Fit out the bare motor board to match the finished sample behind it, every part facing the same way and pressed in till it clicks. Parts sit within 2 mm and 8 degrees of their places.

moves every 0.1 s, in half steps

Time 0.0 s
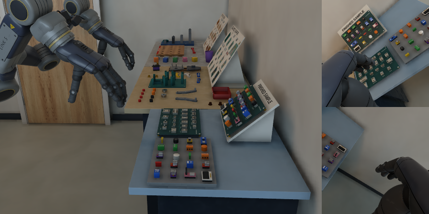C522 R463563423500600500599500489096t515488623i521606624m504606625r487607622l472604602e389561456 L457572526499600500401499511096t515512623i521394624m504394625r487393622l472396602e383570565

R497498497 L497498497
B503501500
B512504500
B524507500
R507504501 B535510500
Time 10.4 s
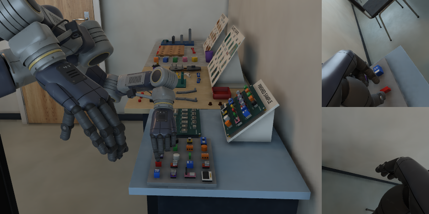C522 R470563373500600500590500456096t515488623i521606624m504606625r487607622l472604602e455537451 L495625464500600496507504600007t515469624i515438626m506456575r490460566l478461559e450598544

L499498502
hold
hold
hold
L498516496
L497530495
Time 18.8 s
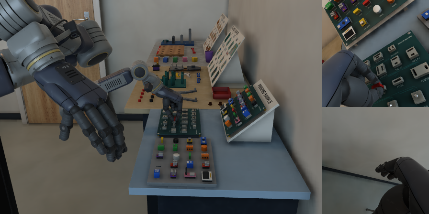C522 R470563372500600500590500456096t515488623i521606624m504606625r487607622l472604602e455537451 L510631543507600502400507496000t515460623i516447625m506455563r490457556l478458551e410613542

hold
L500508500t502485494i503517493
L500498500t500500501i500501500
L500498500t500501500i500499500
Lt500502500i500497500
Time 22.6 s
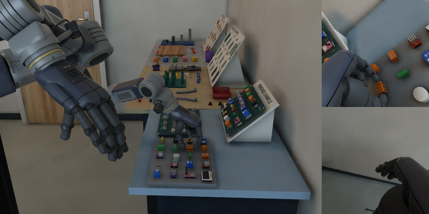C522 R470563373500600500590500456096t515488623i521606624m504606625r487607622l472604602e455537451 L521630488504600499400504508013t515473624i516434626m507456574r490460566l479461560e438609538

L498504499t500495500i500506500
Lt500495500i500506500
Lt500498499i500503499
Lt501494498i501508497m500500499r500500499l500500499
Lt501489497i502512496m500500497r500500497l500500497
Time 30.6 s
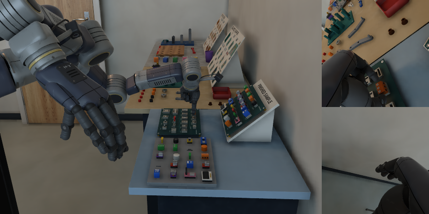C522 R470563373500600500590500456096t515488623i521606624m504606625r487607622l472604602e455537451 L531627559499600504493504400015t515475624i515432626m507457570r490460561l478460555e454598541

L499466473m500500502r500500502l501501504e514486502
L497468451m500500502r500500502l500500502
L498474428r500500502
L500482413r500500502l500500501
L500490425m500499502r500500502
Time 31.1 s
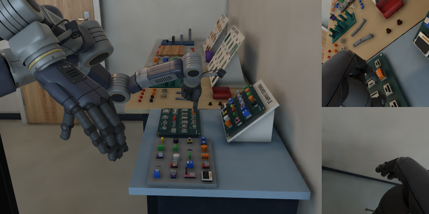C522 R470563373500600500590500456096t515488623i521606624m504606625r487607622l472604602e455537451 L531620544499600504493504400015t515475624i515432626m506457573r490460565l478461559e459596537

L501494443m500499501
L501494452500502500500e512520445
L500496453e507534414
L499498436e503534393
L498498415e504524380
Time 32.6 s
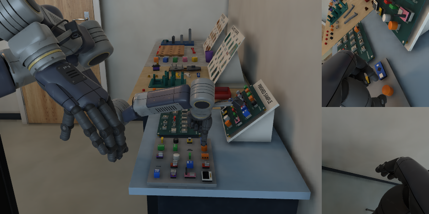C522 R470563372500600500590500456096t515488623i521606624m504606625r487607622l472604602e455537451 L532624486499600505492505400016t515475624i515432626m506457574r490460566l479461560e461600483

hold
hold
L500512503
L503526505
L503526503
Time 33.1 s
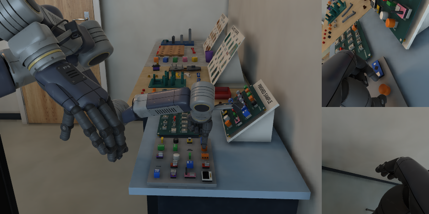C522 R470563372500600500590500456096t515488623i521606624m504606625r487607622l472604602e455537451 L533627487499600505492505400016t515475624i515432626m506457574r490460566l479461560e460600483

L500518500t500497500i500506499
L497510500t500496500
Lt500496500i500506500
Lt500496500i500504500
Lt500497500i500504500
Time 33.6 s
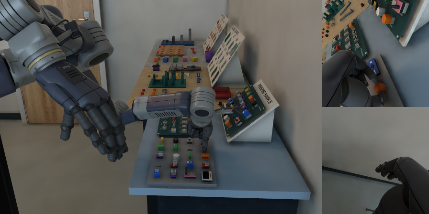C522 R470563372500600500590500456096t515488623i521606624m504606625r487607622l472604602e455537451 L533630487499600504492504400009t515471624i515438626m506456574r490460566l479461560e460601483

Lt500501500i500501500
Lt500495499i501506498m500500499r500500499l500500499
L498494499t501490497i502511496m500500497r500500497l501500497
L498486499t501486496i502514496
L497476500t501486496i502512496m500500497r500500497
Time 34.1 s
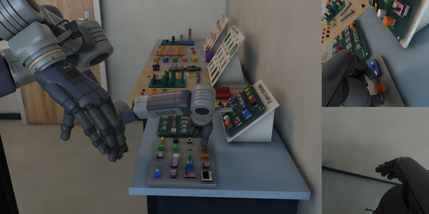C522 R470563372500600500590500456096t515488623i521606624m504606625r487607622l472604602e455537451 L533628487499600504492504400007t515470624i516440625m506456571r490460563l479461557e460600483

L496470505t501486496m500500497r500500497l501500497
L483466520i502513496m500500497
L469462537t502486496i502512496m500500497r500500497e482516500
L453470560m500500497r500499497l500500498e464528493
L440478575e455536501
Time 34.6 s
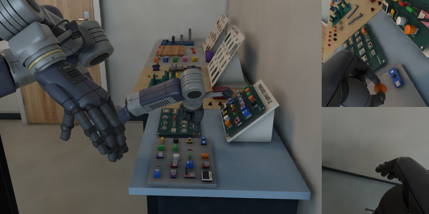C522 R470563372500600500590500456096t515488623i521606624m504606625r487607622l472604602e455537451 L525620497500600504492504400007t515470624i516440625m507456567r490460559l479461554e456604483

L435486584501500498500m500500497r500499498l500499498e453538513
L435494584e451534509
L435500584e450528500
L436506582m500499498r499499499l500499499e452524499
L440510575e458522509
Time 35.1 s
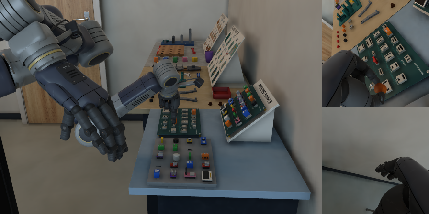C522 R470563372500600500590500456096t515488623i521606624m504606625r487607622l472604602e455537451 L508619520501600504492504400007t515470624i516440625m507455564r490459557l479459552e442613485

L449514564
L463520547r500499499l500499499
L474522531
L487514515
hold
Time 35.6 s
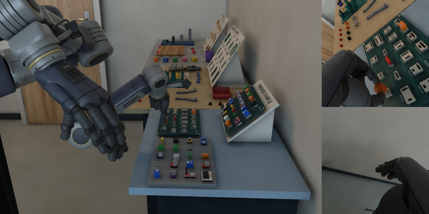C522 R470563373500600500590500456096t515488623i521606624m504606625r487607622l472604602e455537451 L500624530500600504492504400007t515470624i516440625m507455563r490458556l478458551e434617489

hold
hold
L497504497502498501500
L495510496
L497510497
L498508499
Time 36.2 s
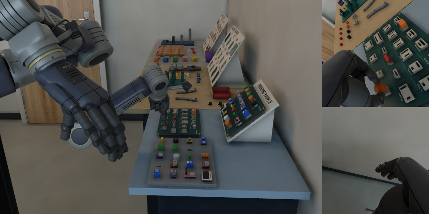C522 R470563372500600500590500456096t515488623i521606624m504606625r487607622l472604602e455537451 L500626529500600505493505400007t515470624i516440625m507455563r490458556l478458551e433618490

L498510499
L498512499
hold
L497500500
hold
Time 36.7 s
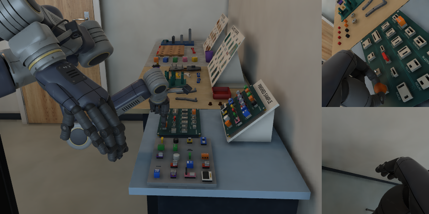C522 R470563372500600500590500456096t515488623i521606624m504606625r487607622l472604602e455537451 L500628529500600505493505400007t515470624i516440625m507455563r490458556l478458551e431618490

hold
L498500499t503482494i502516494r500499500
L498504499t505470488i505528487m500500501r500499501l500501501
L498514499t506462481i508536480
L496524499t506462481i508536479
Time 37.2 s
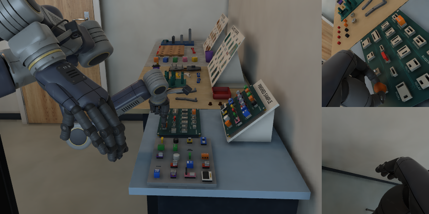C522 R470563372500600500590500456096t515488623i521606624m504606625r487607622l472604602e455537451 L500629529500600505493505400006t516468624i516440625m507455563r490457557l478459552e431618491

L497522500t505462481i508537479m500500499r500500499l500499499
Li508538478
L502500501
L502488501
L502486501
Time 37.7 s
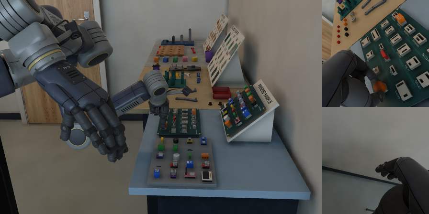C522 R470563372500600500590500456096t515488623i521606624m504606625r487607622l472604602e455537451 L500629529499600505493505400005t515468623i516440625m507455563r490457556l478458551e431619491

hold
hold
hold
L500494500t504470488i506529486
L500496500t501489497i502511497
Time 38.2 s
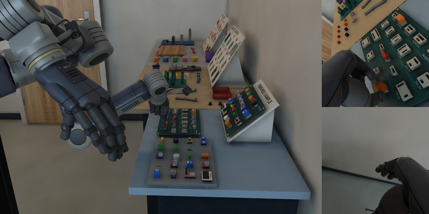C522 R470563373500600500590500456096t515488623i521606624m504606625r487607622l472604602e455537451 L500629529499600505493505400005t515468624i516441625m507455563r490457556l478458551e431619491

Lt500501500i500499500
Lt500502500i500498500
Lt500503499i499497499
Lt501503499i500496499
L498494499t501504500i500495500m500501505r500502504l501502502
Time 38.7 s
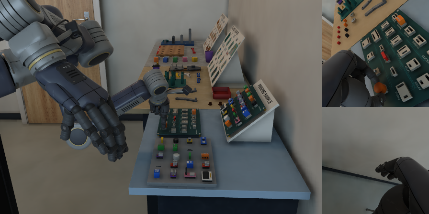C522 R470563372500600500590500456096t515488623i521606624m504606625r487607622l472604602e455537451 L500629529500600505493505400011t515472623i515437625m507455563r490457556l478458551e431618491

L498488499t500502501m500501504r500501504l501503504
L497480500m500502508r500502507l500501504
L498472496t500497500i500502500m499500508r500501507l501501507
L496466476t501493499i501507499r500501505l501501505
L493466452t500498500i499502500r500500503
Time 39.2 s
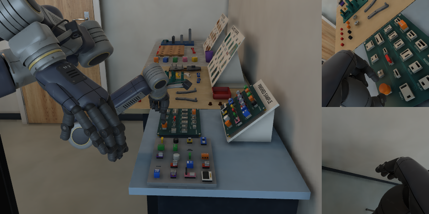C522 R470563373500600500590500456096t515488623i521606624m504606625r487607622l472604602e455537451 L500623527500600505493505400011t515472624i516435625m506457573r490460565l479461559e434617489

L494472427t500492498i500507498m500499500r499500500e504488461
L492482407t499502500i499498500m500500501r500500501e493482440
L491494399t500502501i500498501e484480432
L491502401e478480432
L492510410e476480438
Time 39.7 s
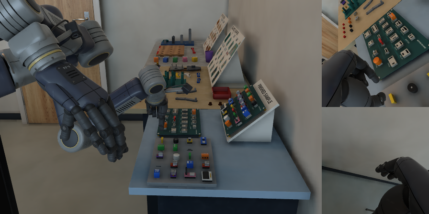C522 R470563372500600500590500456096t515488623i521606624m504606625r487607622l472604602e455537451 L498619503500600505493505400010t515471624i515435626m506456575r490460566l479461559e431613474

L492516423e474480447
L494522445e477484462
L497524466e481488476
L497516485e490494487
hold
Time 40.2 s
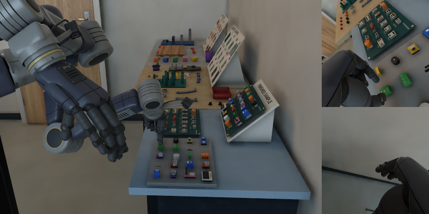C522 R470563372500600500590500456096t515488623i521606624m504606625r487607622l472604602e455537451 L497624489500600505493505400011t515472625i515435626m506456575r490460566l479461559e425609465

L499500502
hold
L499502502
L497514503497502500500e493498496
L497526503e484498494
L499524502498502499500e485498493
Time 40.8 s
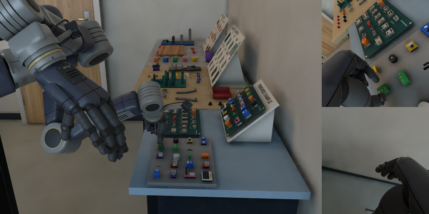C522 R470563372500600500590500456096t515488623i521606624m504606625r487607622l472604602e455537451 L497628489500600504492504400011t515472625i515435626m506456575r490460566l479461559e423609464

L499518502t500495500i500505500e488498493
L497510500t500494500i500506500e494496492
L497504500t500494500i500506500e495494491
Lt500495500i501507500
L499500502t500498499i501503499
